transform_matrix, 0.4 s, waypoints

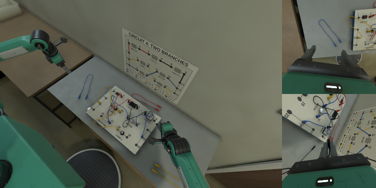R 544 -244 191, 42 55 -72, 46 55 70, 10. L 467 423 255, 17 -5 -98, -25 -97 0, 90. Base. Camera 262 -276 898, 45 28 -84, 61 -79 6
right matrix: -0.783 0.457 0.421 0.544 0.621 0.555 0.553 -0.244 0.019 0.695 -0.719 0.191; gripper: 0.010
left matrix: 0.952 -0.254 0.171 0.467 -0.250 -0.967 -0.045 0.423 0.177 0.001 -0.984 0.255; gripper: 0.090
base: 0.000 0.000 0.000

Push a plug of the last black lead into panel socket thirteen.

right matrix: -0.910 0.070 0.408 0.538 0.279 0.832 0.480 -0.223 -0.306 0.550 -0.777 0.190; gripper: 0.000
left matrix: 0.952 -0.254 0.171 0.467 -0.249 -0.967 -0.047 0.423 0.177 0.002 -0.984 0.255
